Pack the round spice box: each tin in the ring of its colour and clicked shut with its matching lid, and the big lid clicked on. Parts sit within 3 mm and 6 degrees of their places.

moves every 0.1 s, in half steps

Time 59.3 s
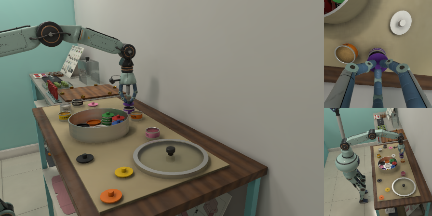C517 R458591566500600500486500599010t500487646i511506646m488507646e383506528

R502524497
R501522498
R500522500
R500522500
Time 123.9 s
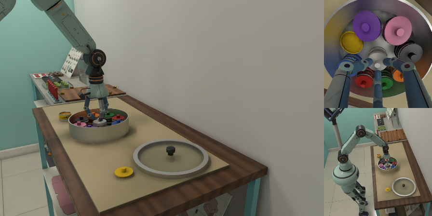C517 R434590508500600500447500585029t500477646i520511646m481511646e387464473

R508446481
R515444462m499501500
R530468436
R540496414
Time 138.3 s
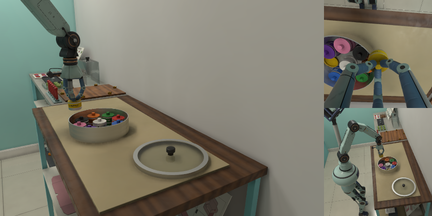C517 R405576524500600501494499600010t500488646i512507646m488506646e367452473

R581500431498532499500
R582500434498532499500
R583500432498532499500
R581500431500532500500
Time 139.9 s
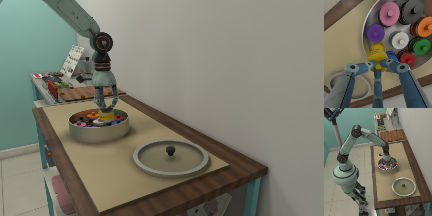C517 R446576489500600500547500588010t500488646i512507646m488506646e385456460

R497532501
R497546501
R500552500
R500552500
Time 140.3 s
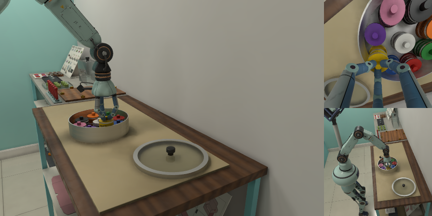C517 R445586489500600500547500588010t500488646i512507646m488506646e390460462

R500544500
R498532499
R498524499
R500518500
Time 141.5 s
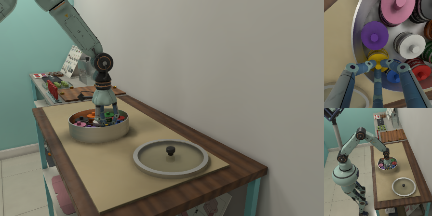C517 R445593489500600500547500588013t500486646i513508646m487507647e394465464

R502500501t500496500m497502500
Rt500497500
Rt500498500m498501500
hold
R498496499t500494500i505503500m495503500
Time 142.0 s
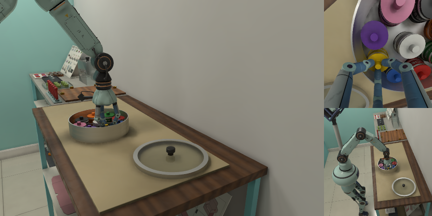C517 R445593489500600500547500588020t500482646i516509646m484509646e394465464

R500480500t500487500i511506500m490506500
R504460498
R517446489
R534446477m497502500
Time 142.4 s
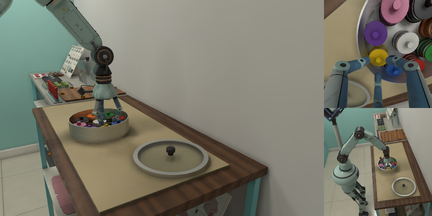C517 R447586488500600500547500588043t500470646i526515646m475514646e391461462

R561470459
R583502447
R595518440
R595520440
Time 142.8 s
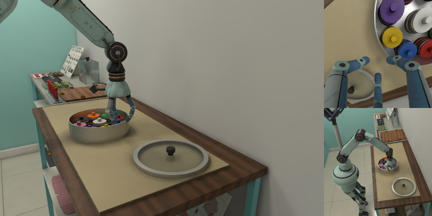C517 R463584478500600500547500588045t500469646i527515646m473515646e398466457

R592518441
R592518441
R592518441
R591520442
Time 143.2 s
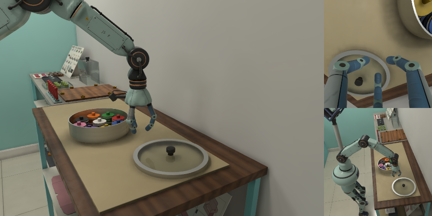C517 R483587465499600500547500588045t500469646i527515646m473515646e410479451

R592520441
R591518442
R579516449
R565514459
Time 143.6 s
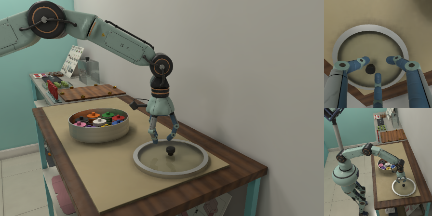C517 R502591452499600500547500588045t500469646i527515646m473515646e421497445

R545510472
R529506481
R515502491
hold
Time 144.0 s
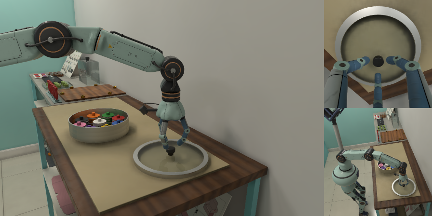C517 R509593448500600500547500588045t500469646i527515646m473515646e425508442

hold
hold
hold
R502522501t500504500i496498500m504498500
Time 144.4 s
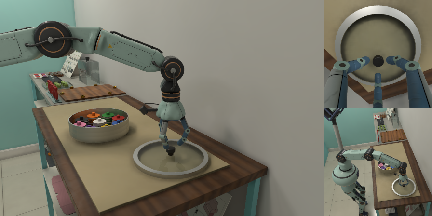C517 R509593448500600500547500588045t500469646i527515646m473515646e425508442

R503544502
R503546502i496498500m504498500
R502530501t500504500i496498500m504498500
R500516500i496498500m504498500
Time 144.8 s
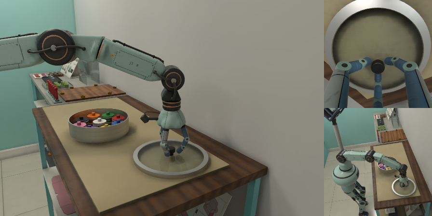C517 R509601448500600500547500588036t500474646i522513646m478513646e426513442

Rt500504500i496498500m504498500
Rt500504500i496498500m504498500
Ri496498500m504498500
Rt500499500i496498500m499500500
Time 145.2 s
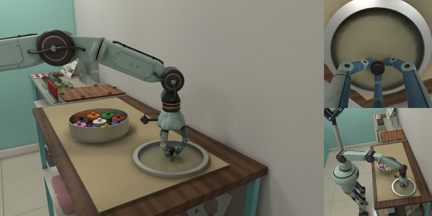C517 R509601448500600500547500588029t500477646i519511647m481511647e426514442

Rt500501500i499500500m501499500
Rt500508497i490494495m511493495
Rt500517492i481489489m521488488
Rt500522489i474485483m527484482
Rt500520490m525485484
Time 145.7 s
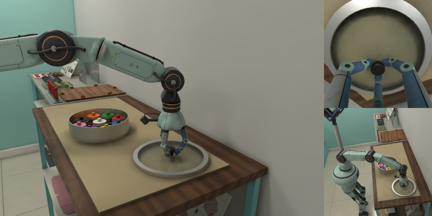C517 R509602448500600500547500588024t500480645i517510645m483510646e426514442

hold
Ri476486485
R500496500
R497482501
R494462506
R480442516
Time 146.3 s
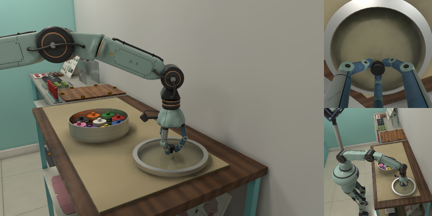C517 R509598449500600500547500588023t500479646i516510645m484510645e425510443

R464432529
R443440544i479484486m521485486
R428454555
R420466562
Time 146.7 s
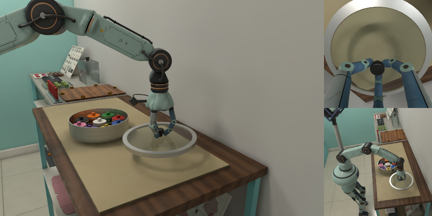C517 R498586457501600500547500588022t500479646i516511645m486510645e418490447

R419472564
R419482564
R419488564i479483486m520484486
R417494565
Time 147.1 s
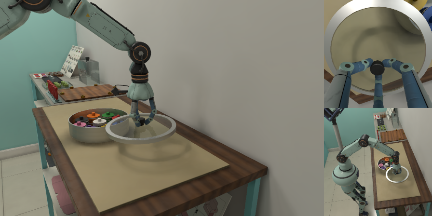C517 R480582471501600500547500588022t500479646i516510645m485510645e407475454

R417496565
R417496565
R417496565i480483486
R419496564
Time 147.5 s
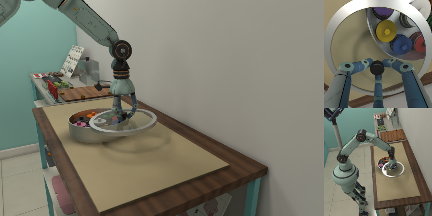C517 R462582486501600500547500588022t500479646i515510645m485510645e397466461

R418496566
R417496565i481482486m520484486
R420496562
R428496555
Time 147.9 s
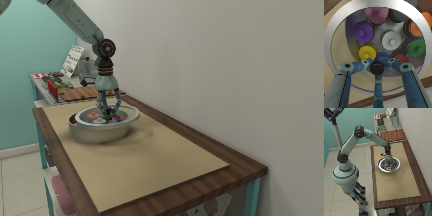C517 R444581500501600499547500588022t500478646i516510645m486510645e388461466

R440496547
R459498533i481482486m519484487
R474498521
R487498508
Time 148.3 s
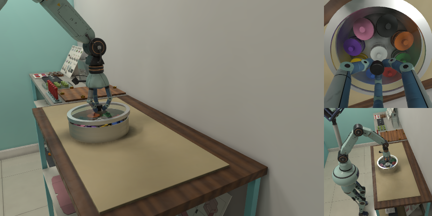C517 R434581507501600499547500588022t500478646i516510645m486510645e383459470

R496498502502500501500
hold
Rt500522489i482481486m518483487
hold
hold
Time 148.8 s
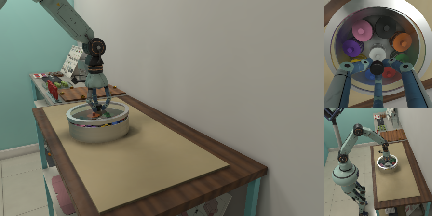C517 R434581508500600500547500588022t500478646i516510645m486509645e383459470

R502512501
R504524501
R504526501
R502520501m517483488
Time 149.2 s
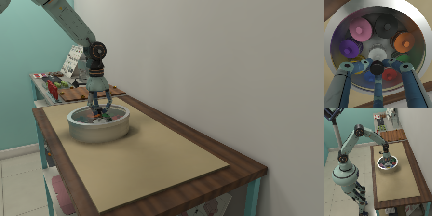C517 R434585508500600500547500588022t500478646i516510645m486509645e385461471

R500518500
R500516500
R502516501
R502522501
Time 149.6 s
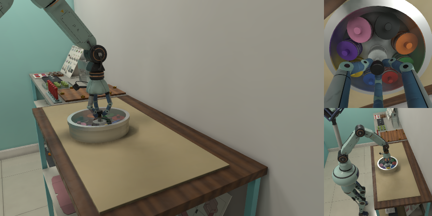C517 R434588508500600499547501588022t500478646i516510645m486510646e386462472

R503526499t500521490i477486484m522486484
R503530499
hold
R503530499
hold
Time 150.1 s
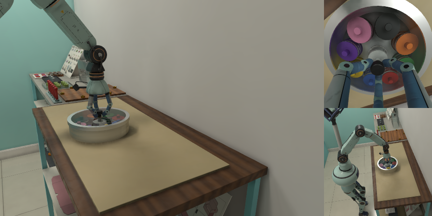C517 R434588508500600499547501588023t500479645i516510645m486510645e386463473

hold
R502516501
R502504501
R503496499
R503488499
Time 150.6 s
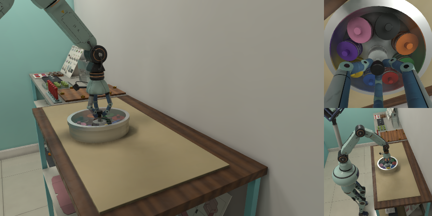C517 R434588508499600499547501588023t500479645i516510645m486510645e386463472

hold
hold
R502494501t500515493i482489489m517488489
R502498501t500505498i494496497m506496497
R503500499t500499500i501501500m499501500
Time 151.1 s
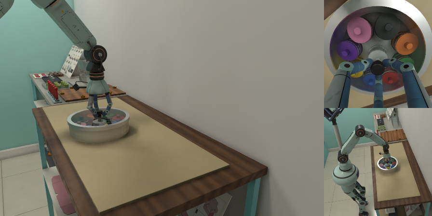C517 R434588508499600499547501588023t500479645i516510645m485510645e386462472

Rt500497500i503502500m497502500
Rt500495500i504503500m495503500
Rt500488501i510506501m487506501
Rt500487501i511506501
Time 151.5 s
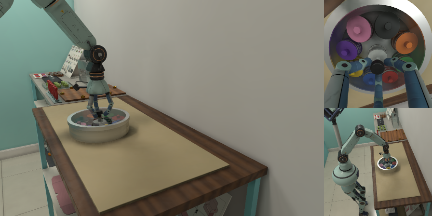C517 R435588508500600500547500588036t500473645i522514646m479514646e386462472

R498498499t500488501i508503501m492503501
R497482501t500492501i505502501
R499462502t500500501i502500500
R500438500t500508498i491495497m509495497
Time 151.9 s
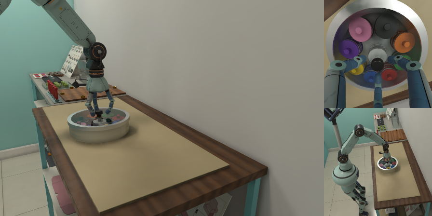C517 R435584508500600500547500588054t500461647i530517647m472517646e384460471

R493424496t500504500i499499500m499500500
R470424480t500506498i492496498m506496498
R442436464t500500501i504502501m495502501
R425448453
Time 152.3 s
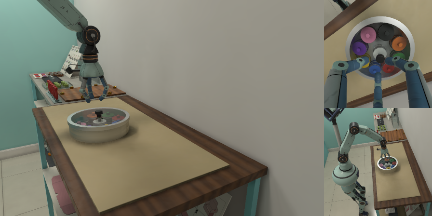C517 R428568504501600501547499588042t500468646i524514645m476514645e374451463

R418458450
R426468456
R439476462
R458484472
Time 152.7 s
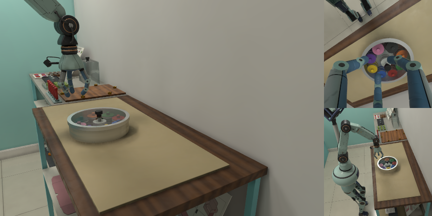C517 R413561495501600501547499588050t500467647i529516646m471516646e359442453

R473490482
R487494491
hold
hold
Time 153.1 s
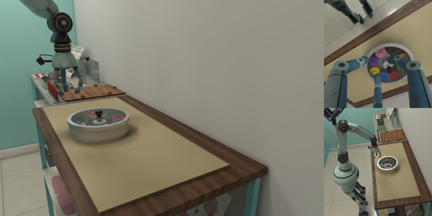C517 R409559492500600500547500588050t500467647i529516646m471516646e356441450

hold
hold
hold
hold
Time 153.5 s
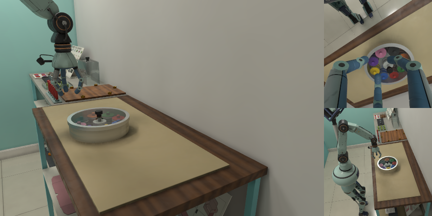C517 R409559492500600500547500588050t500467647i529516646m471516646e356441450

hold
hold
hold
hold
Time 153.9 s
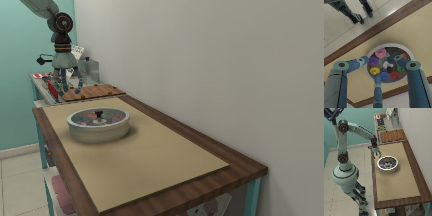C517 R409559492500600500547500588050t500467647i529516646m471516646e356441450

done
